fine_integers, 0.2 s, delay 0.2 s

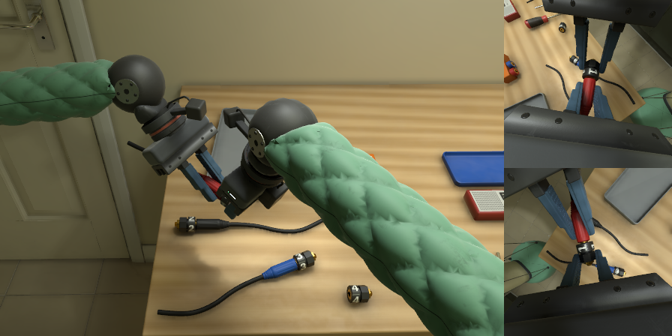R 641 -386 993, 23 32 -92, 85 -52 3, 26. L 668 -340 994, -21 -61 -76, -84 51 -17, 20. Camera 143 -489 1545, 72 12 -68, 17 -98 1
64103,-38599,99293,-25451,-14320,-5391,2647,66804,-33981,99360,11866,-22577,6421,2045

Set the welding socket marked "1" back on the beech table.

64194,-38703,99398,-25495,-14200,-5466,1710,66678,-33924,99266,12998,-21042,3066,40
